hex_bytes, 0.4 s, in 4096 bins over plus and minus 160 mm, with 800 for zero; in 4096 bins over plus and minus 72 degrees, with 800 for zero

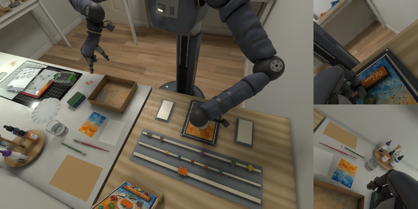R -337 463 566, 0 100 0, -60 0 -80, 65, tips 15 -8 124, 15 99 126, 6 44 74, -10 40 66, -21 39 59. L 166 699 377, 4 100 8, -36 9 -93, 9, tips 18 -30 107, 18 -63 108, 6 -44 64, -10 -42 58, -22 -41 53. Base. Camera 705, -9 83 55, 99 11 0

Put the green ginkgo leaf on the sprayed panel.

8008008008008008005358008008008008008008008008008008008008008008007FA8087DC800800800E0580583D8177F57A3818800800800800800800800800800800800800
